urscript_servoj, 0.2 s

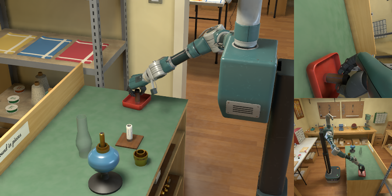R joints 55 65 -89 69 27 -21 28, 585 -522 61, 14 -51 -85, 96 28 0, 20, tips 15 28 124, 23 62 125, 6 63 125, -10 43 58, -22 41 53. Torso joints 872. Base. Camera -16 1262 1084, 26 -83 -49, -96 -29 -1
servoj([0.9540, 1.1291, -1.5514, 1.2040, 0.4798, -0.3645, 0.4912])
rq_move(202)
set_thumb([0.015, 0.028, 0.124])
set_index([0.023, 0.062, 0.125])
set_middle([0.006, 0.063, 0.125])
set_ring([-0.010, 0.043, 0.058])
set_little([-0.022, 0.041, 0.053])
set_torso([0.872])
set_base([0.000, 0.000, 0.0000])

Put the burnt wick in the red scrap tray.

servoj([0.9553, 1.1274, -1.5543, 1.2026, 0.4843, -0.3646, 0.4880])
rq_move(241)
set_thumb([0.015, 0.030, 0.124])
set_index([0.023, 0.061, 0.125])
set_middle([0.006, 0.062, 0.125])
set_ring([-0.010, 0.043, 0.057])
set_little([-0.021, 0.041, 0.053])
set_base([0.000, 0.000, 0.0002])
